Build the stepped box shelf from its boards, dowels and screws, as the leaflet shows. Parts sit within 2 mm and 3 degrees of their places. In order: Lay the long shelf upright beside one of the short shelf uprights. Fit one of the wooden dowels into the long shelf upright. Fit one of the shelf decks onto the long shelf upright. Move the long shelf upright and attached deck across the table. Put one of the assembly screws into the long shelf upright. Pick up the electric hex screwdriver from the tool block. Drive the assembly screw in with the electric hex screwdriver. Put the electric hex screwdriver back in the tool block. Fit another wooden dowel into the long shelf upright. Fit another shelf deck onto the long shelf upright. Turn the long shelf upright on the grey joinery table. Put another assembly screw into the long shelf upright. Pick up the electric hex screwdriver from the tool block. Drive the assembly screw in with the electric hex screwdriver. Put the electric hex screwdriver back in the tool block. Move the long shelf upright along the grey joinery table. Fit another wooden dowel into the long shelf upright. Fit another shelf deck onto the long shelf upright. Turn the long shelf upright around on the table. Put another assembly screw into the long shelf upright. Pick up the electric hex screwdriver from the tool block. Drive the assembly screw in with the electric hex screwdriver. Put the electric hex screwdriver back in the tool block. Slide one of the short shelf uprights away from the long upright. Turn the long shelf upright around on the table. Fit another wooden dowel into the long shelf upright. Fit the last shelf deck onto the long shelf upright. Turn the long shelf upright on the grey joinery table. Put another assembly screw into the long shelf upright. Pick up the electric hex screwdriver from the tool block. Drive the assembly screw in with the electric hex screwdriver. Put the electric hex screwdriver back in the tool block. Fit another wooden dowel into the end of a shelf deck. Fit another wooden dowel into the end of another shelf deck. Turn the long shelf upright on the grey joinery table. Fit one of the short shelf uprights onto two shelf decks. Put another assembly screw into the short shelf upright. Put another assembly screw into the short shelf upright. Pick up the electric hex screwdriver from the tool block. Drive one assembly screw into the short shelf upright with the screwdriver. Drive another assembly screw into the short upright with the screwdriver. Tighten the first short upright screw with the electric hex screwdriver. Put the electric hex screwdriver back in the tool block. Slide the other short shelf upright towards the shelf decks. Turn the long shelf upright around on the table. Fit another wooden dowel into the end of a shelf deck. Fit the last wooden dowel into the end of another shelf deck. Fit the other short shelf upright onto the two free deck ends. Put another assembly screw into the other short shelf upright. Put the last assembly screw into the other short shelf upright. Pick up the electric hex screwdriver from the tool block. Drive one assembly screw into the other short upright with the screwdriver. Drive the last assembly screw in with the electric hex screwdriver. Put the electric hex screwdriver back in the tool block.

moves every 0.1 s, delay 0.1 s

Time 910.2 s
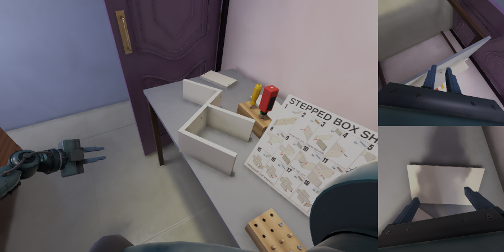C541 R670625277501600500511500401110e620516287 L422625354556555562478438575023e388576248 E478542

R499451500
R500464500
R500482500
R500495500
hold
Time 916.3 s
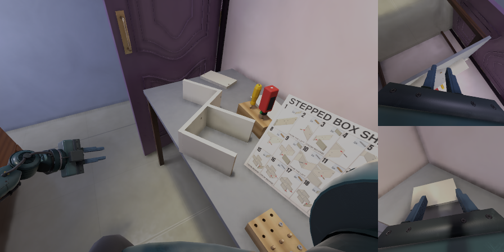C541 R648613266584551483481500402070e612513299 L422626354556555562478438575023e388576248 E478542

hold
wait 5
R510512498
R521524495
R528532493
R529534493
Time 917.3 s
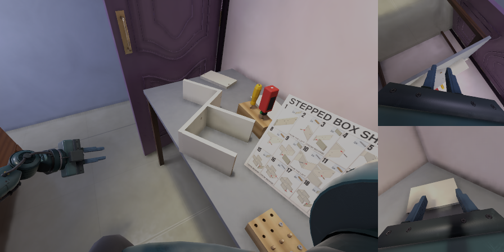C541 R654619265584551483481500402070e615518298 L422626354556555562478438575023e388576248 E478542

R523530495
R515525497
R508520498
R503517499
R501515500
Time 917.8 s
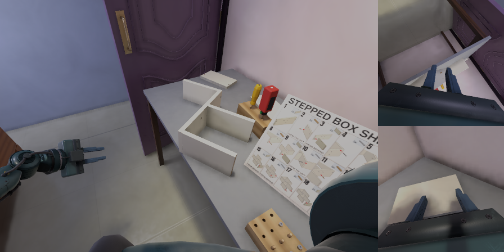C541 R663634263584551483481500402070e621531292 L422626354556555562478438575023e388576248 E478542

R500514500
R500509500
hold
hold
hold
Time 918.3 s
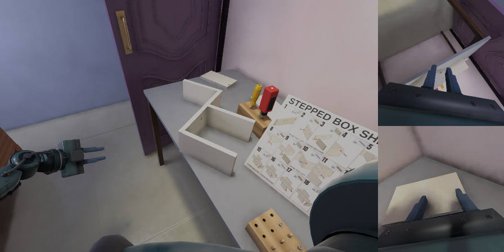C541 R664636263586549484481500402070e623536289 L422626354556555562478438575023e388576248 E478542

R486508496500504503500
R475508493500507503500
R469508490501509503500
R468507488501510503500
R467507488501511503500
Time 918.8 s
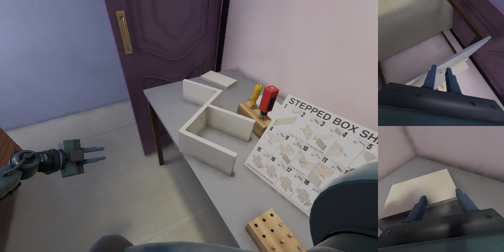C541 R656636260584549477473500404070e623537289 L422626354556555562478438575023e388576248 E478542

R468504487500511502500
R468500487500510501500
R467500486500510501500
R468500487500511500500
R469500488500511500500
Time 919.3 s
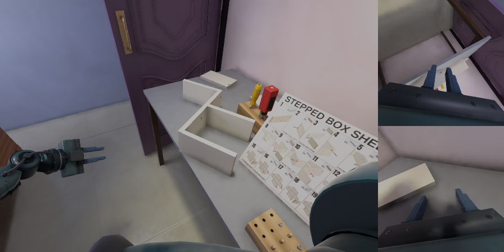C541 R638638253577552461455500411070e623540287 L422625354556555562478438575023e388576248 E478542

R472500489500509500500
R477500490499507500500
R486500494499505500500
R496500498500502500500
R500500500
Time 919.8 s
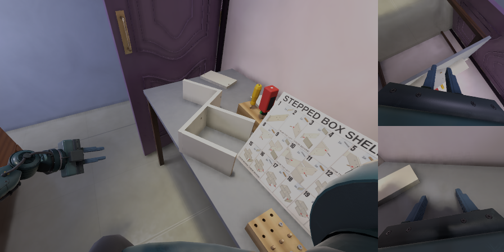C541 R625638248570551449441500419070e624544285 L422625354556555562478438575023e388576248 E478542

hold
hold
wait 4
R494491504
R488482508
R485478511
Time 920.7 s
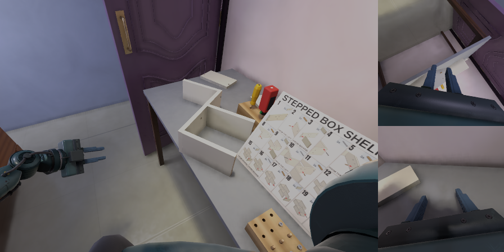C541 R623635249570551450442500419070e624543286 L422625354556555562478438575023e388576248 E478542

R485477511
R485476511
R485477511
R486479510
R489482508
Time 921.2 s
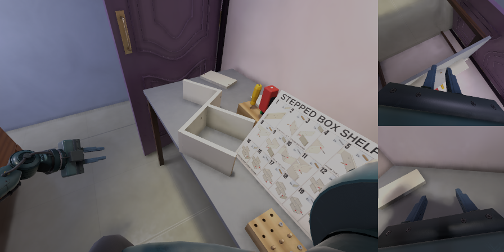C541 R615623255569552450442500419070e622535290 L422626354556555562478438575023e388576248 E478542

R494490504
R498497501
hold
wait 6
B501501497
B503506488
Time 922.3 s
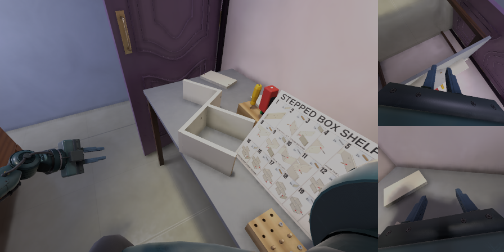C541 R613619256570551450442500419070e621532291 L422626354556555562478438575023e388576248 E478542

B507512474
B512519460
B516525448
B518529439
B520531432
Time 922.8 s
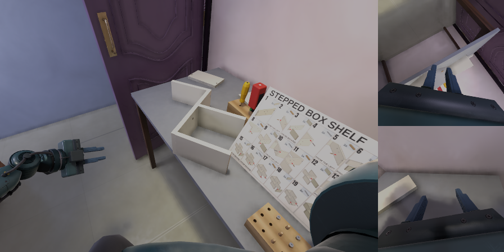C541 R613619256569551450442500419070e621532291 L422625354556555562478438575023e388576248 E478542

B521532429
R500500501 B521532430
B520531434
B518527441
B514523450
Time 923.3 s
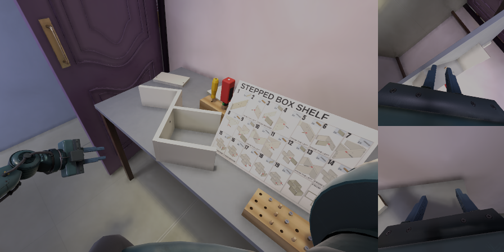C541 R613619256570551450442500419070e622532291 L422626354556555562478438575023e388576248 E478542

B510517462
B507511476
B503504490
hold
hold
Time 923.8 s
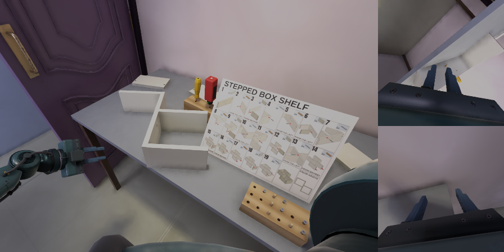C541 R613619256570551450442500419070e622532291 L422626354556555562478438575023e388576248 E478542

hold
hold
R511497509504507497540
R524495518509515493500
R533494528513521491500
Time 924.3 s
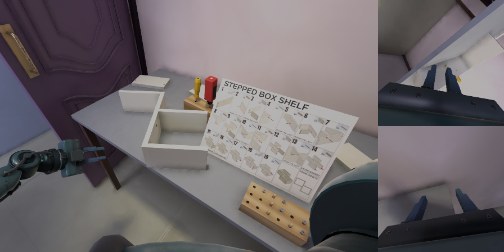C541 R615619258568551448438503421074e621529291 L422625354556555562478438575023e388576248 E478542

R537494535516525491500
R537494540519526491500
R535496543520526491500
R533497545521526493500
R531497548522525494500
